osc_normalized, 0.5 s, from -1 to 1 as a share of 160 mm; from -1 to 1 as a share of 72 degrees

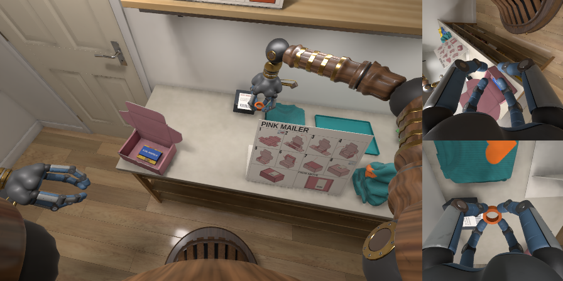R 742 -237 978, 0 0 -100, -53 85 0, 39, tips 0 -28 178, 27 0 178, 1 31 179, -33 0 178. L 305 440 1035, 3 -74 -67, -72 44 -53, 39, tips 0 29 179, 29 0 179, 0 -29 179, -29 0 179. Base. Head 0 58. Camera 104 1 1679, 53 0 -85, 0 -100 0

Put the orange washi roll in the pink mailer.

[-0.019, 0.118, 0.000, -0.001, 0.001, -0.028, 0.75, 0.006, 0.004, -0.002, 0.006, -0.003, 0.001, 0.000, 0.000, 0.000, 0.000, 0.000, 0.000, -0.001, -0.001, 0.001, 0.000, 0.000, 0.000, 0.60, 0.000, 0.000, 0.000, 0.000, 0.000, 0.000, 0.000, 0.000, 0.000, 0.000, 0.000, 0.000, 0.001, 0.002, 0.000, 0.000, 0.000]
